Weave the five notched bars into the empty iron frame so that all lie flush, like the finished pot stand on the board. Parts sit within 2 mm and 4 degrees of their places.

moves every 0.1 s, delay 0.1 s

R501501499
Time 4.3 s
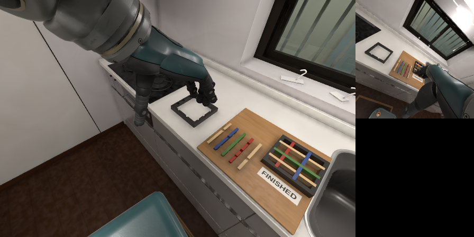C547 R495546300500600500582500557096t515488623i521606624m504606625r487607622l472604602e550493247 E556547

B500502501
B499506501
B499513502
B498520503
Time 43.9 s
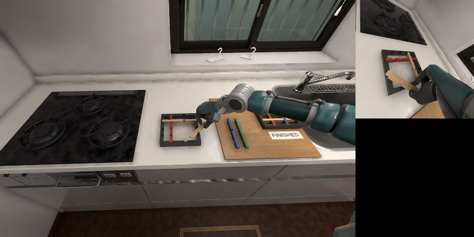C547 R525626357500600499432501573001t515536624i516558626m507545564r490541558l478541552e604559288 E498547

R462503496500534499500e475525523
R460504497501536500500
R463509498502532500500
R471515497501525499500
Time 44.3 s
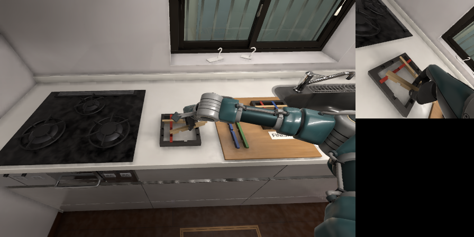C547 R509627356499600500474500596001t515536624i516558626m507545564r490541558l478541552e594568297 E498547

R481518498500517499500
R489518498500510500500
R495513498
R498507499
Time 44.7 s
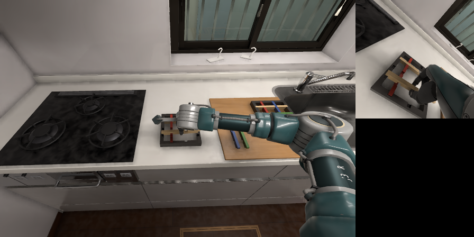C547 R502635355500600500496500600001t515536624i516558626m507545564r490541558l478541552e583575304 E498547

R499503499
hold
hold
R500501498502501500500
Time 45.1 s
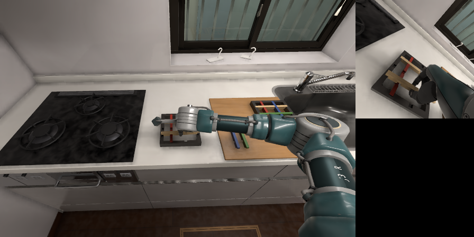C547 R502636355500600500496500600001t515536624i516558626m507545564r490541558l478541552e582577304 E498547

R500502498504502501500
R500503498504502501500
R499504499503501501500
R499506499502501501500e500501499
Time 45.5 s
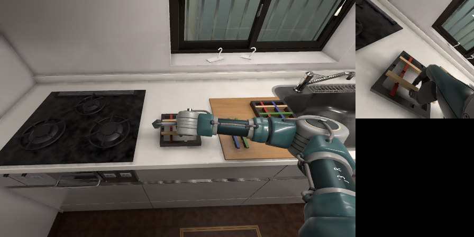C547 R502637355499600505498495600001t515536624i516558626m507545564r490541558l478541552e582578304 E498547

R499507499
R499507499
R499508499
R499507499
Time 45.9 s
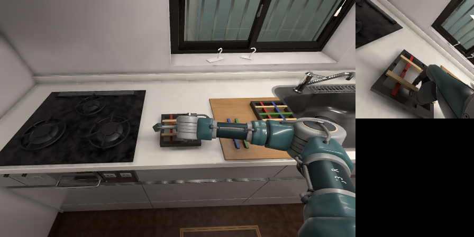C547 R502641355498600506499494600001t515536624i516558626m507545564r490541558l478541552e582580303 E498547

R499506499
R499506499
R499505499
R499503499
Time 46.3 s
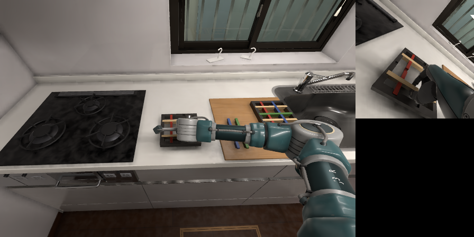C547 R502644355498600506499494600001t515536624i516558626m507545564r490541558l478541552e582581303 E498547

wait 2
Rt501504499i501496499
R500499499t500499500i500499500
Ri500501500
R499498499t500498500i500502500
R499495499t500498500i500502500
R500490499t500497500i499503500
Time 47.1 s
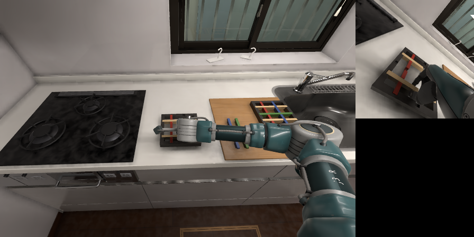C547 R502644355498600506499494600004t515534625i516560626m507545564r490541558l478541552e582581303 E498547

R504480499500503500500t500495500i499505500m500500502r500500502l500500502
R509471500500507500500m500497504r500499504l500500503
R519471501499515499500t500498500m500498505l501498505e506485501
R531477501499523499500m500500503l500499503e507488499
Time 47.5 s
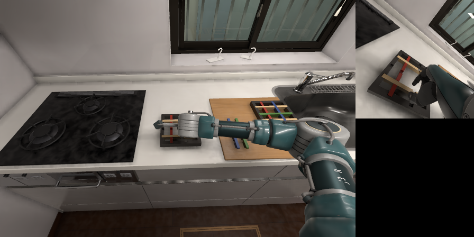C547 R504636356498600506504494600010t515529625i515564626m507544566r490541560l478541554e584578303 E498547

R543486502499532499500m500500502r500500502e509494496
R553494503498539500500m500500502r500500502l500500502e509499494
R559498504498543500500r500500502e510503492
R562499503498545500500m499500502r500500502e509503492
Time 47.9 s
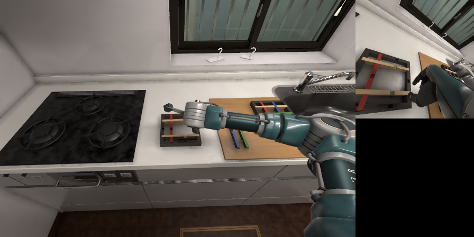C547 R522629357500600504546496589010t515529625i515566626m507543570r490540563l478540557e587575301 E498547

R563500503498545500500m499500502r500500502e508502493
R560500503498544500500m500500502r500500502l501499501e507502494
R553502502498539500500m500500502e506502495
R544503502499532499500m500501502e505493498
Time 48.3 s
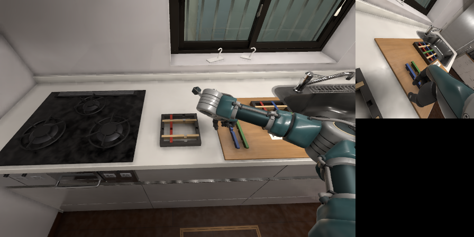C547 R548629358500600501591500542010t515529625i515566626m506543572r490540565l478540559e592576298 E498547

R532506501500523499500e503490500
R520508500500516500500e501492501
R509507499500508500500e500496501
R503504500
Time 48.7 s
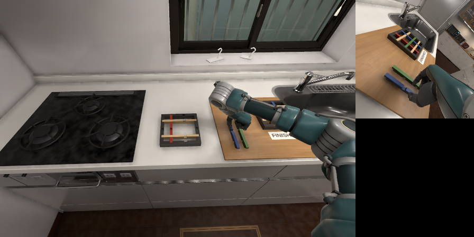C547 R563632359500600500600500506011t515529625i515566626m506543574r490540566l479539559e593573297 E498547

R500502499
hold
R499499499500500500500
hold
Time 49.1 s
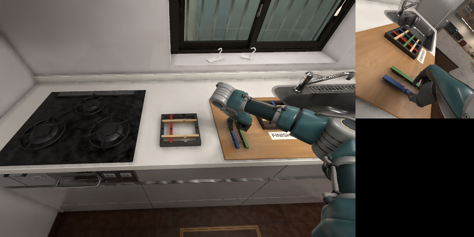C547 R564634359500600500600500504011t515529625i515566626m506543574r490540566l479539559e593573297 E498547

R499500499
R498503498
R497507498
R497510498
R498512498
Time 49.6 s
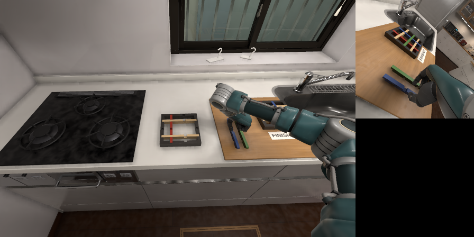C547 R564635359500600500600500504011t515529625i515566626m506543574r490540566l479539559e593574297 E498547

R499512498
R499511498
R499508499
R499505499
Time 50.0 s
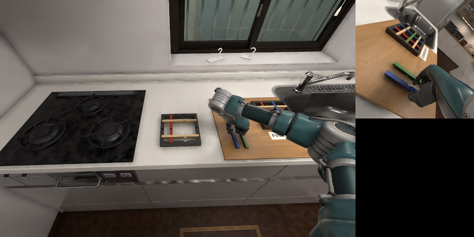C547 R563640359500600500600500504011t515529625i515566626m506543574r490540566l479539559e592576297 E498547

R499502499
hold
hold
Rt500504500i500494500
Rt501506500i501492500
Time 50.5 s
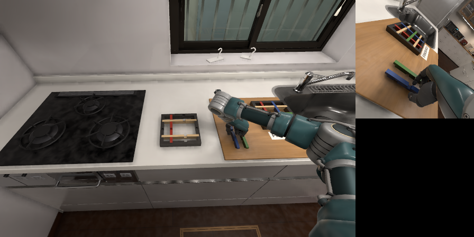C547 R564642359500600500600500504011t515529625i515566626m506543574r490540566l479539559e592577297 E498547

Rt500506500i501492500
Rt500505500i501492500
Rt500501499i501495499
Rt500505498i501492497m500500499r500500499
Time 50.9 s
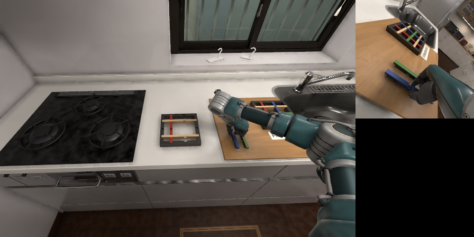C547 R564642359500600500600500504002t515534625i516558627m506544574r490540566l479539559e592577297 E498547

R499499499t501509497i501491496m500500497r500500497l500500497
R499494499i501493497
R499488499m500500497r500500497
R499477499500499500500i501492498m500500497r500500497l501501498
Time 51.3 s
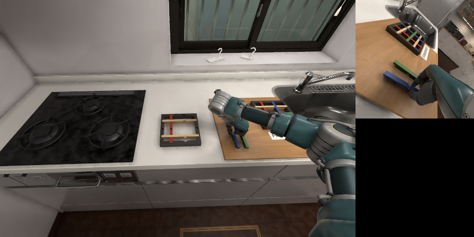C547 R563641359500600500600500504001t515534624i516556626m506544572r490540563l479539557e592577297 E498547

R497469499500497500500m500500497l501501498e505485500
R493469500500490500500m500500497r500500497l500501498e505484500
R488474501500482500500e506486498
R482483502500472500500m500500497r499501498l500500498e507490496
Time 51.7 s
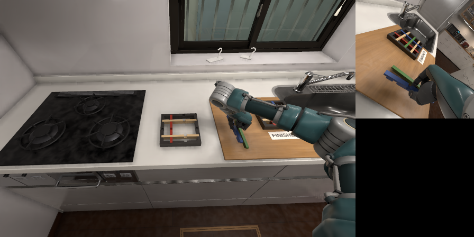C547 R562630359500600500599500511001t515534624i516557626m506544568r491540560l479540555e594571297 E498547

R477491503500465500500e509491494
R473497504500459500500e509493493
R471499505500456500500m500501498r500501499l500501499e510496491
R471500504500454500500e513496488
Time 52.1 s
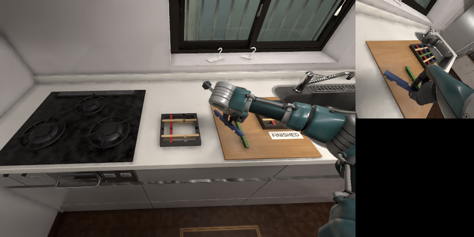C547 R553625361500600500582500557001t515534624i516557626m506544566r490541558l479540553e597567295 E498547

R470500504501454501500e512497488
R470499505501454501500e510496490
R470500505500454501500e508496492
R470499504500454501500e505496495
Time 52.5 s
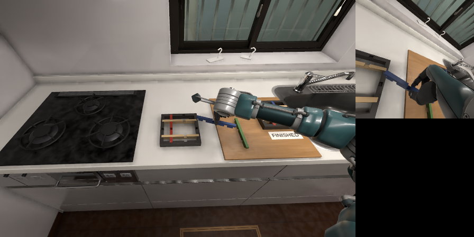C547 R541625363501600500527500596002t515534624i516557626m506545564r490541558l478541552e601565291 E498547

R471499504500454501500e502497498
R472499505501456501500e498496503
R473499505501458502500
R473499505500459502500
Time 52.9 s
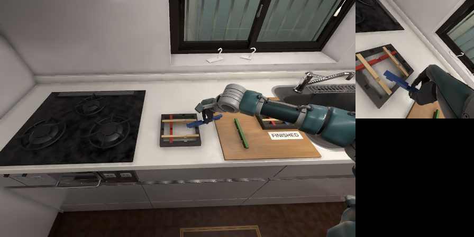C547 R529625365501600500461500592002t515534624i516557626m506545564r490541558l478541552e601563291 E498547

R474498505500459501500
R473499505500459501500
R473501504500459501500
R474504503500461501500
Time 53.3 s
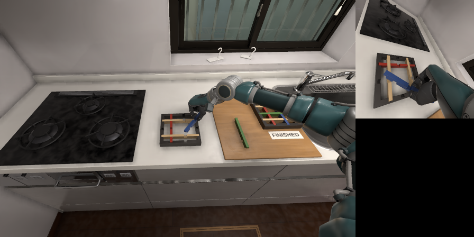C547 R518625368501600500415500553002t515534624i516557626m506545564r490541558l478541552e594564298 E498547

R478509503501465501500
R483515502501473500500
R489519500500482500500e476511511
R493518500500490500500
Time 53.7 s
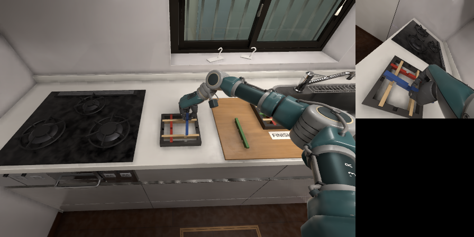C547 R509629369500600501400500506002t515534624i516557626m506545564r490541558l478541552e581572306 E498547

R497513500
R499507499
R500502499501500500500
hold
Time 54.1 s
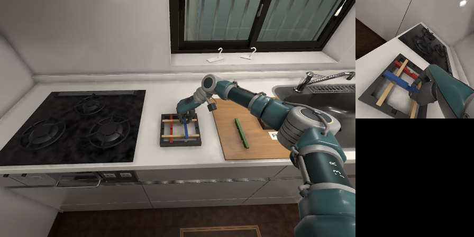C547 R507636370499600500400499497002t515534624i516557626m506545564r490541558l478541552e577575307 E498547

hold
R499501498500501500500
R498502498499501501500
R498504498499501501500
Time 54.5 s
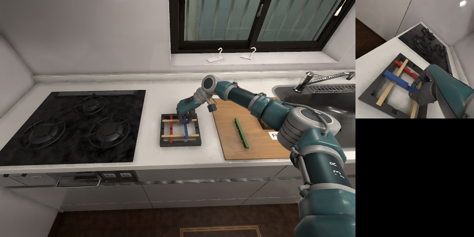C547 R507636370499600501400499497002t515534624i516557626m506545564r490541558l478541552e577575307 E498547

R498505498500501501500t502508498r500501499
R499506498500501501500
R500506499
R499507499
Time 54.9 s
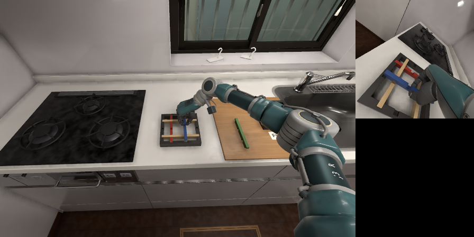C547 R507638369497600500400497498002t515534624i516557626m506545564r490542557l478541552e577577307 E498547

R499507499
R499507499
R499507499
R499507498
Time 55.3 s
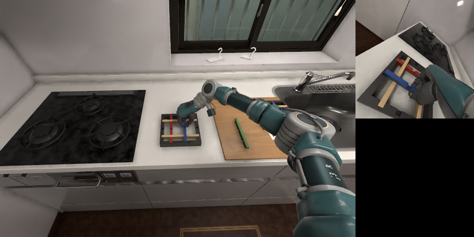C547 R507641369497600500400497499002t516534624i516557626m506545564r490542557l478541552e576579306 E498547

R499505498
R499502499
hold
hold
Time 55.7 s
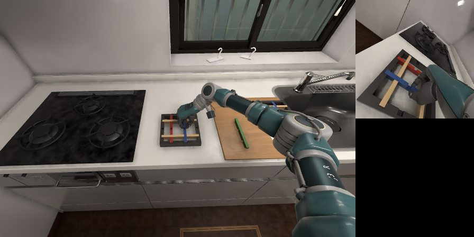C547 R507644370497600500400497499002t516534624i516556626m506545564r490542557l478541552e576580306 E498547

Rt501506499i501494498
Rt500502499i500498499
R499499499t500499500i500501500
R499498499t500499500i500501500
R499495499t500498500i500502500
R500491499t500498500i499502500
R502482498t500495500i499507500m500500502r500499501l500500501
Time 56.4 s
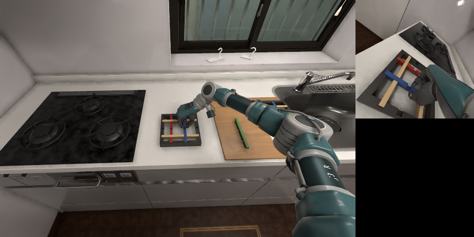C547 R507643369497600500400497499005t515532625i516558626m506545564r490542557l478541552e576579306 E498547

R507474497m500499505r500499502e509485500
R517472497500500499500t500499500m500500504r500499506l501497503
R527477495m500499506r500499505l501498504
R538486493i500500499m500499505r500500504
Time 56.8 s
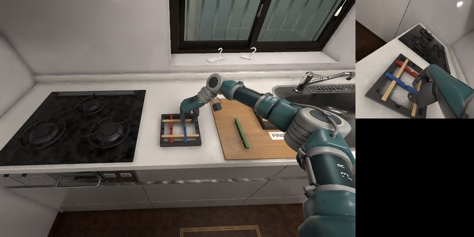C547 R512632369498600500400498499012t515528625i515565626m507544569r490541561l479539555e581574306 E498547

R547493492r500500502l500500502
R553497492500499499500m500500502r500500502l500500502e526496481
R556499491r500500502e524496482
R558499491l500500502e523496481
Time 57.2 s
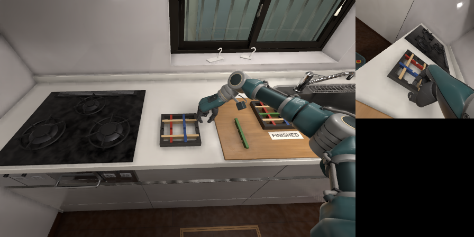C547 R533630366499600500400499498010t515529625i515565625m507543573r490541565l479539558e592572298 E498547

R558500490499499499500e520497481
R556499491r500499501e516497484
R552499492
R544500493500500499500
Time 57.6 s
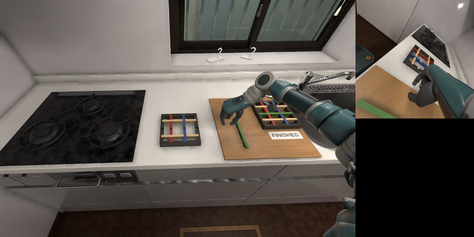C547 R558630362499600500400499497010t515529625i515565625m507543574r490540566l478539559e601570290 E498547

R535503494
R523506496
R513507497
R505505498
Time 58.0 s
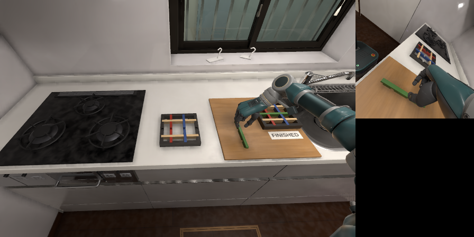C547 R572632361500600500400500497010t515529625i515565625m507543574r490540566l478539559e604570286 E498547

R501503499
hold
hold
hold
R499503499501499499500
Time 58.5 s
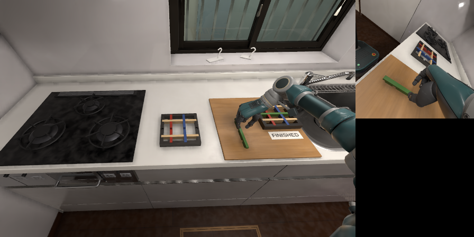C547 R573633360500600499400500497010t515529625i515565625m507543574r490540566l478539559e604571285 E498547

R500508499
R500512499
R500513499
R500513499
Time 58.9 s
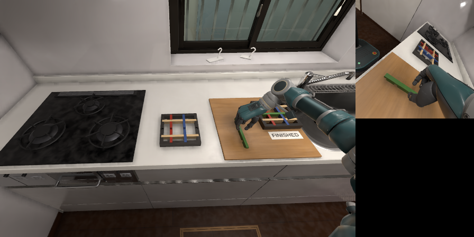C547 R573637361501600500400501496010t515529625i515565625m507543574r490540566l478539559e604572286 E498547

R500512498
R499509498
R498506499
Re498498502
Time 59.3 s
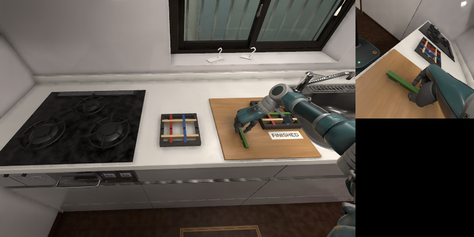C547 R574642360501600500400501496010t515529625i515565625m507543574r490540566l478539559e603575286 E498547

R499500499
hold
hold
Rt500504500i500498500
Rt500506500i501496500
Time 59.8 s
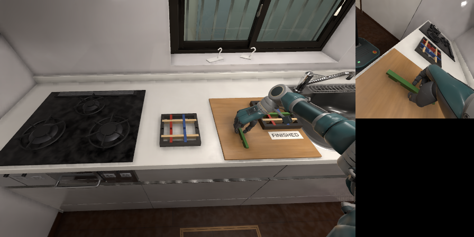C547 R574642361501600500400501496010t515529625i515565625m507543574r490540566l478539559e603574287 E498547

Rt500506500
Rt499505500i500496500
Rt500505499i500496500
Rt500501499i500496500
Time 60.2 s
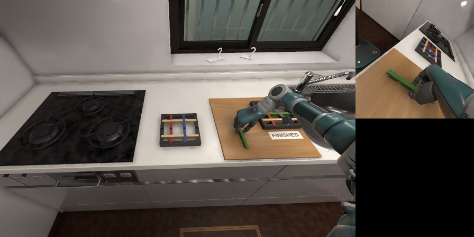C547 R574642361501600500400501496002t515535625i516561625m507543574r490540566l478539559e603574287 E498547

Rt500504499i500497499r500500499
Rt501508498i501494498m500500497r500500497l501501498
hold
R499494499t501508498i501493498m500500497r500500497l501500497
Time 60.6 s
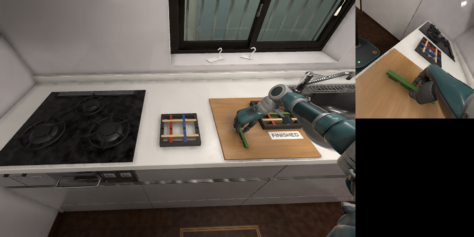C547 R574642361501600500400501496000t515536624i516559625m507544573r490540565l479539559e603574287 E498547

R499487499m500500497r500500497l500500498
R497477499500501500500m500500497r500500497l500500498
R493469499500504500500m500500497r500500497l500500498
R484468500500510500500
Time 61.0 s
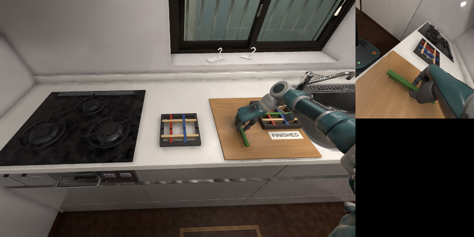C547 R573638361501600500400501496000t515537625i516559626m507544569r490540561l479540556e604572286 E498547

R473473500500516500500m500500497r500501498l500501498
R460483501500524500500
R450492502500531499500e506491494
R448497502500532500500t500507498m500501499r499501499l500501499
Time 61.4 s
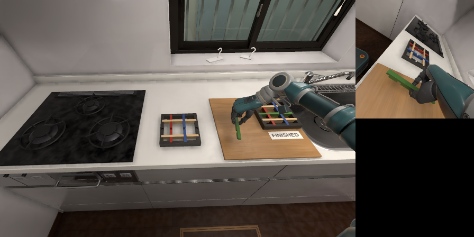C547 R562627361501600500402501520000t515537625i516559626m507544566r490540559l479540553e607568282 E498547

R449499503500531500500
R451500502500530500500
R453500502501529500500
R454500502501529500500
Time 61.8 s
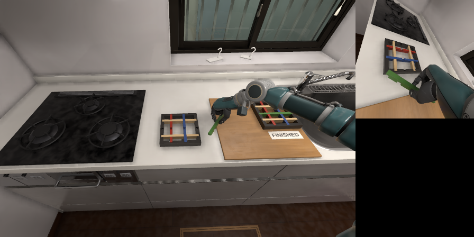C547 R541626363501600499421502561000t515537624i516560626m507545565r490541558l478541552e607565284 E498547

R452500502500530500500e478514523
R447501503500532500500e469525528
R446503504501534500500e461523532
R451508504501532500500
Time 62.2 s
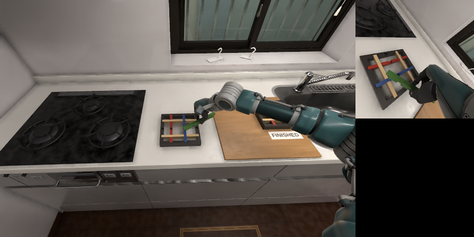C547 R521626364501600498455502589000t515537624i516560626m507545565r490541558l478541552e598569294 E498547

R459514502501526499500
R472519500500518499500
R483519500500512500500
R493515499
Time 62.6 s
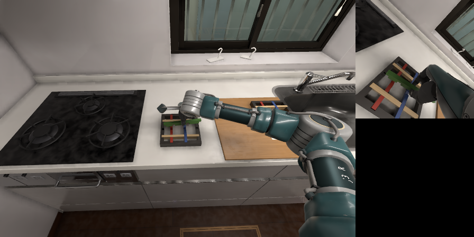C547 R504632366500600499491501600000t515537624i516560626m507545565r490541558l478541552e581577305 E498547

R498509499
R499504499
hold
hold
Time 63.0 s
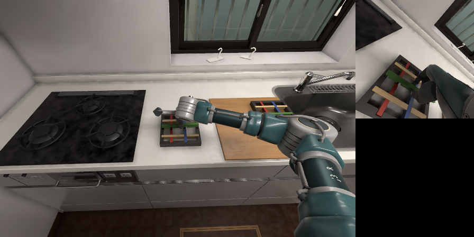C547 R502636366500600499496501600000t515537624i516560626m507545565r490541558l478541552e578580305 E498547

hold
R500501498503501501500
R500502498504501503500
R499504497504500503500
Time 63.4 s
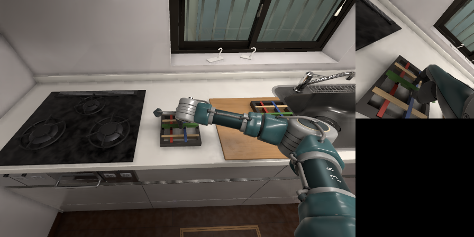C547 R502637366499600501497499600000t515537624i516560626m507545565r490541558l478541552e579580305 E498547

R499505498503500502500
R499506499
R499506499
R499507499
